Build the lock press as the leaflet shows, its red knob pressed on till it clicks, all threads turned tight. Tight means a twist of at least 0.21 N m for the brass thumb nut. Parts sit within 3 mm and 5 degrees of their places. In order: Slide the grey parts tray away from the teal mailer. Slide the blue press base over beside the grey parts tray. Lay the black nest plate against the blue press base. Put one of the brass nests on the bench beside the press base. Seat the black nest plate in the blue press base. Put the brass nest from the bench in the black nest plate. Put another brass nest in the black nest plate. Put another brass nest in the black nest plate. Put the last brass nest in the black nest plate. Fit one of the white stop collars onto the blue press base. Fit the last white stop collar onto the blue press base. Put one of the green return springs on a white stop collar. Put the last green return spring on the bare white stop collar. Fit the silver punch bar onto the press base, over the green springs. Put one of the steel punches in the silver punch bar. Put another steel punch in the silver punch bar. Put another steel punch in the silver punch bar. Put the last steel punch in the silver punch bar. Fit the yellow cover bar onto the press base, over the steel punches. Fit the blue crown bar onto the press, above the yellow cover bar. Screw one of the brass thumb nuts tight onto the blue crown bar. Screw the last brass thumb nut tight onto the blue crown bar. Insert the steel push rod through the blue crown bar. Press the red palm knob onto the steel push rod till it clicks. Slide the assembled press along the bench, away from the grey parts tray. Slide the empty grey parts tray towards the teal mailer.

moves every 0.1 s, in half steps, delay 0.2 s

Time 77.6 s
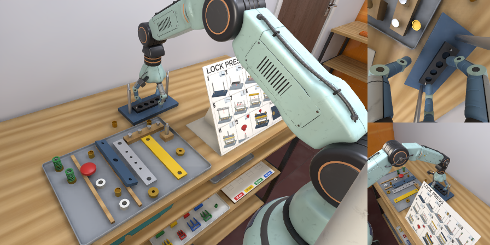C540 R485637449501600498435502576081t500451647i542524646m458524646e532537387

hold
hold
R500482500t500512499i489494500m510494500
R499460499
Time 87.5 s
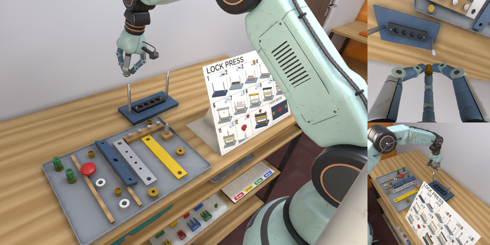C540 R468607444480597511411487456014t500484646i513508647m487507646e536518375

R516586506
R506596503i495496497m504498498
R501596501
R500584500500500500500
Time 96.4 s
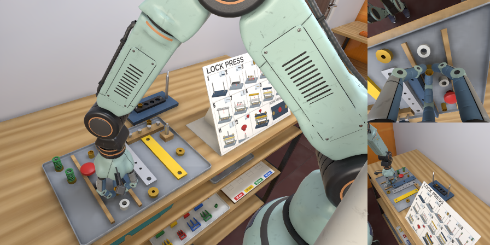C540 R470643351499600500401499516014t500486646i514507647m487507647e522509340

R512468576499492499500
R516484593500492500500
R518492600500492500500
R518498602500490500500
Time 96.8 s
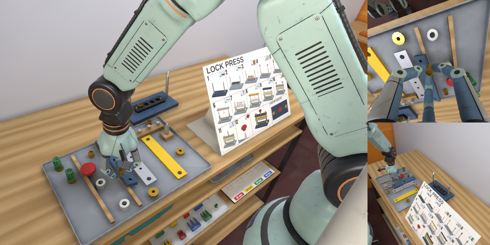C540 R472634364499600499401500511014t500486646i514507647m487507647e528506347

R518500602500490500500
R518500602500490500500
R518498600503490500500
R518498600503492500500
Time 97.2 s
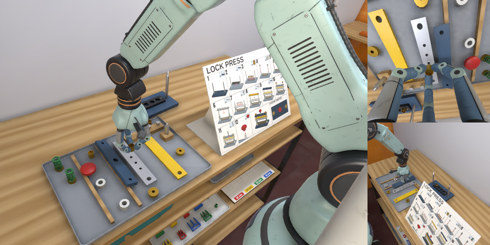C540 R476634387499600498400499504014t500486646i514507647m487507647e530510357

R517498601500492500500
R518500600500490500500
R518500600503490500500m506497498
R517500601503490500500
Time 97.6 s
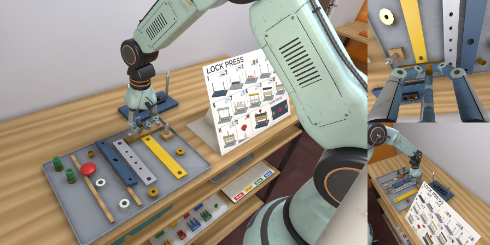C540 R480633409499600498400499497014t500486646i514507647m487507647e532515368

R517498601500490500500
R518498602500492500500
R518500602500492500500
R518500602501490501500
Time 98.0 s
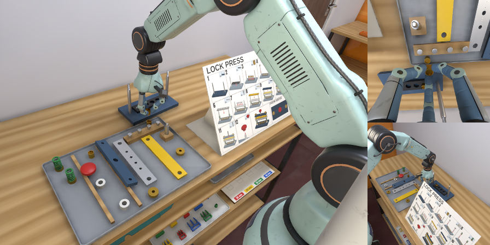C540 R484633431499600498401499490014t500486646i514507647m487508647e534524378

R516500598501490501500
R514504586501492501500
R510514563503494500500
R508524539
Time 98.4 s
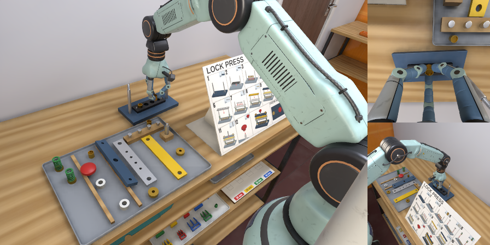C540 R488633450499600498401499484014t500486646i514507647m487508647e535535387

R502534518
R500530506500500500500
hold
hold
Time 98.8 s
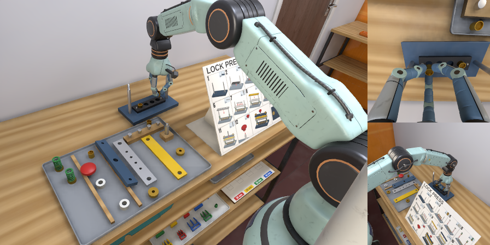C540 R490639460500600498402499481014t500486646i514507647m487508647e535546393

hold
hold
hold
R499502499501500501500
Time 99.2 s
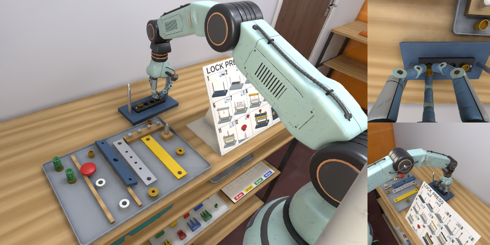C540 R490640460500600498402499481014t500486646i514507647m487508647e535546393

R499502499503500503500
R500502500
R501502499501498501500
R500502500503498503500
R499502499502500504500
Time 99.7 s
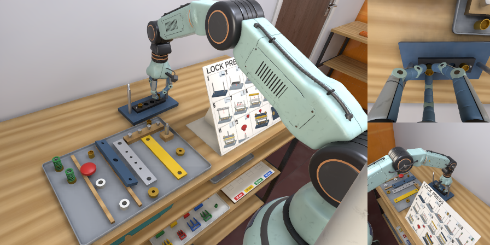C540 R490640460498600499402498481014t500486646i514507647m487508647e535545392

hold
hold
hold
Rt500502499i497498498m503498498
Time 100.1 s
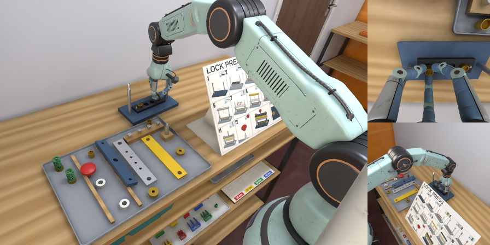C540 R489641460496600500402496480014t500486646i514507647m487508647e536544392

Rt500501500i499500500m501500500
Rt500498500i502501500m498501500
Rt500496500i503502500m497502500
hold
Ri501501500m498501500
